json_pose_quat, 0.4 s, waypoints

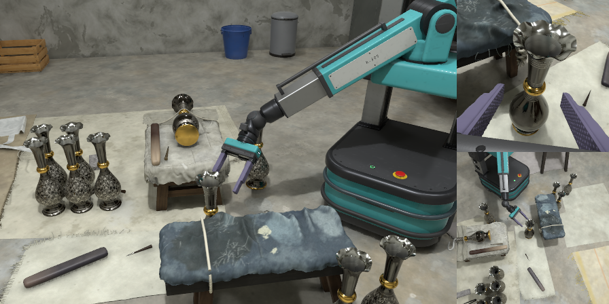R 619 -419 270, 81 4 -59, 6 -100 0, 90. Camera 1515 261 1023, -71 -52 -48, -59 81 0
{"arm": {"position": [0.619, -0.419, 0.270], "rotation": [0.012, -0.891, -0.026, -0.452], "gripper": 0.090}}

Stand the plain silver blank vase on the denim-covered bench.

{"arm": {"position": [0.666, -0.426, 0.225], "rotation": [0.084, -0.878, -0.162, -0.443]}}
